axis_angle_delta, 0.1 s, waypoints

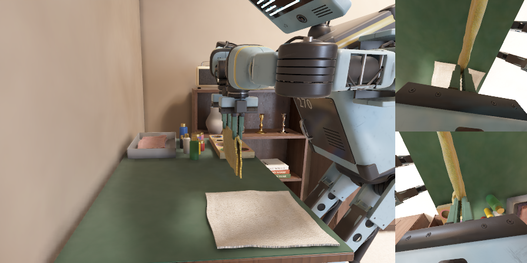R 400 -82 163, -1 0 -100, 100 0 -1, 6. L 403 96 164, -1 0 -100, -100 0 1, 6. Base. Camera 594 843 338, -9 -97 -21, -100 9 0

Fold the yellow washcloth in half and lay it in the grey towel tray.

right position: 4.0 0.2 2.6; rotation: -0.41 -0.81 0.42 1.0; gripper: 0.7
left position: 4.0 0.1 2.5; rotation: -0.43 -0.70 0.57 0.9; gripper: 0.7
base: 0.0 0.0 0.0
